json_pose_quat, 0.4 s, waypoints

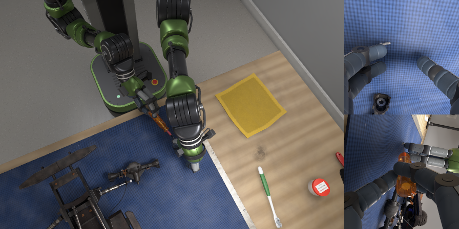R 603 -67 50, 92 25 -31, 22 34 92, 2, tips 0 -11 144, 12 0 144, -12 17 145. L 773 -35 24, 3 -5 -100, 100 5 3, 36, tips 0 28 146, 12 -26 146, -12 -26 147. Camera 847 -165 722, -30 21 -93, 44 90 6
{"right": {"position": [0.603, -0.067, 0.050], "rotation": [0.417, 0.398, 0.704, 0.414], "gripper": 0.002, "thumb": [0.000, -0.011, 0.144], "index": [0.012, 0.000, 0.144], "middle": [-0.012, 0.017, 0.145]}, "left": {"position": [0.773, -0.035, 0.024], "rotation": [0.030, 0.688, 0.725, -0.008], "gripper": 0.036, "thumb": [0.000, 0.028, 0.146], "index": [0.012, -0.026, 0.146], "middle": [-0.012, -0.026, 0.147]}}

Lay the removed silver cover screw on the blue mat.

{"right": {"position": [0.599, -0.067, 0.050], "gripper": 0.000, "thumb": [0.000, 0.011, 0.132], "index": [0.012, 0.002, 0.145], "middle": [-0.012, -0.019, 0.123]}, "left": {"position": [0.773, -0.034, 0.020], "rotation": [0.031, 0.688, 0.725, -0.008], "gripper": 0.037, "thumb": [0.000, 0.027, 0.146], "index": [0.012, -0.027, 0.147]}}
